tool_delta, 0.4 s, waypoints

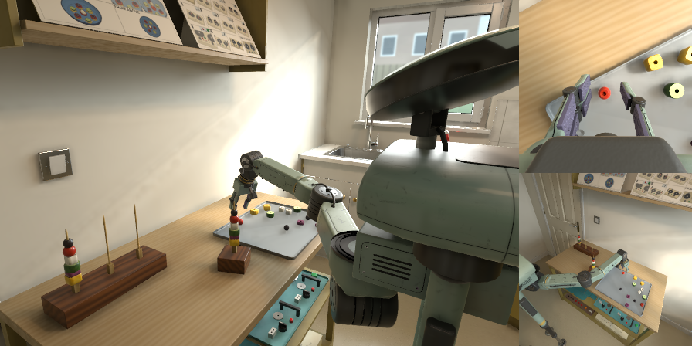R -79 490 1239, -22 91 36, 86 0 52, 50. Base. Camera 574, 0 27 96, 100 -1 0

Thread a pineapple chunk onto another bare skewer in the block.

R500500500 B499480500
